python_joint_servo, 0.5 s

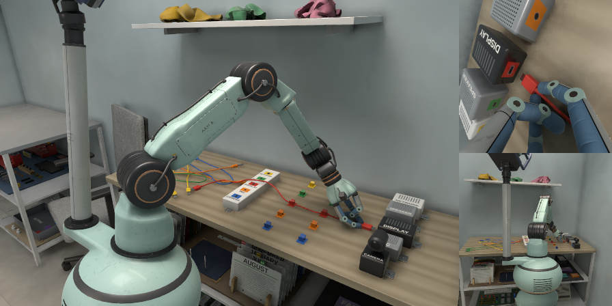R joints 24 43 92 -65 36 -58, 465 -389 17, 0 -64 -76, 1 76 -64, 20, tips 0 28 102, 11 6 146, -11 6 146. Torso joints 228. Base. Camera -478 -604 622, 73 57 -37, 60 -80 -3
arm.servo_j([0.424, 0.759, 1.614, -1.135, 0.630, -1.014])
arm.gripper.move(0.020)
arm.move_thumb(0.000, 0.028, 0.102)
arm.move_index(0.011, 0.006, 0.146)
arm.move_middle(-0.011, 0.006, 0.146)
torso.move(0.228)
base.move(0.000, 0.000, 0.000)

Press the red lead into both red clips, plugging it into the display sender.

arm.gripper.move(0.000)
arm.move_index(-0.004, 0.000, 0.145)
arm.move_middle(0.004, 0.000, 0.144)
